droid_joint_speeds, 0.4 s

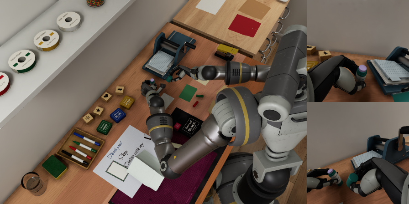R joints 74 2 -84 75 16 -29 108, 613 269 66, -10 81 -58, 99 12 0, 17, tips 14 24 104, 20 56 106, 5 51 105, -9 36 47, -18 35 43. L joints 8 36 6 105 21 -31 83, 614 369 41, 65 -51 -57, -62 -78 -1, 18, tips 13 -25 104, 19 -55 105, 6 -56 105, -9 -35 47, -18 -35 42. Torso joints 184. Camera -279 543 1267, 54 -11 -84, -21 -98 -1

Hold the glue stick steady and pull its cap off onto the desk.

[-0.15, -0.08, -0.02, -0.30, -0.16, 0.25, 0.03, 0.97, 0.000, -0.002, 0.003, 0.000, 0.002, 0.002, 0.000, -0.007, -0.003, 0.000, 0.000, 0.000, 0.000, 0.000, 0.000, 0.00, 0.00, 0.00, 0.00, 0.00, 0.00, 0.00, 0.95, 0.000, 0.000, 0.000, 0.000, 0.000, 0.000, 0.000, 0.000, 0.000, 0.000, 0.000, 0.000, 0.000, 0.000, 0.000, 0.000]
